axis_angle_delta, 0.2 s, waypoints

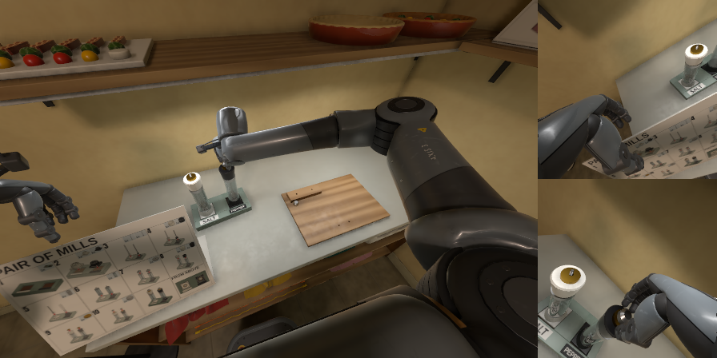R 629 -6 260, 0 -1 -100, 97 24 0, 32, tips 17 23 124, 26 71 125, 6 70 124, -13 40 66. L 433 356 336, -34 -9 -94, -90 -26 35, 59, tips 17 -9 124, 27 -85 125, 6 -85 125, -16 -85 121. Base. Head -16 47. Camera 127 -22 685, 66 -19 -73, -28 -96 0

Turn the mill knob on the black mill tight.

right position: 0.1 -0.1 0.1; rotation: 0.02 -0.01 1.00 22.7; gripper: 3.2; thumb: 0.0 0.0 0.0; index: 0.0 0.0 0.0; middle: 0.0 0.0 0.0; ring: 0.0 0.0 0.0
left position: 0.0 0.0 0.0; rotation: 0.94 -0.31 -0.13 0.1; gripper: 6.0; thumb: 0.0 0.0 0.0; index: 0.0 0.0 0.0; middle: 0.0 0.0 0.0; ring: 0.0 0.0 0.0
base: 0.0 0.0 0.0
